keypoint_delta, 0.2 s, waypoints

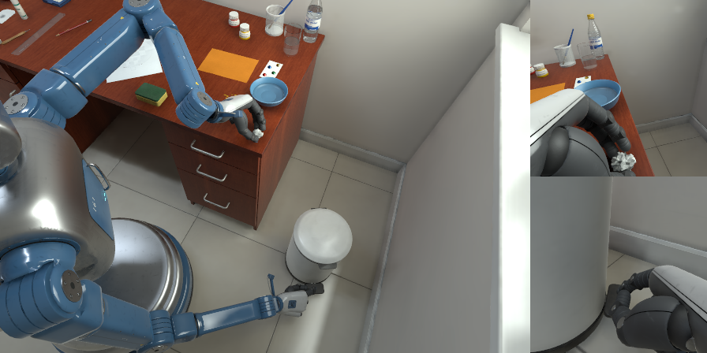R 216 1535 343, 11 88 47, 99 -4 -16, 0, tips 46 111 134, 40 156 173, 7 57 91, -14 54 83, -31 53 77. L 11 820 700, 47 88 -7, -28 7 -96, 28, tips 22 -41 177, 34 -90 178, 9 -92 178, -14 -58 87, -31 -57 79. Camera 1596, 4 84 54, 100 -5 0

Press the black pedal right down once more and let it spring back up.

R500501499500499502500499502t501500500i500500500m500500500r500500500l501500501 L504469497504499514496501485t500496500i500501500m500504499r500500499l500500500
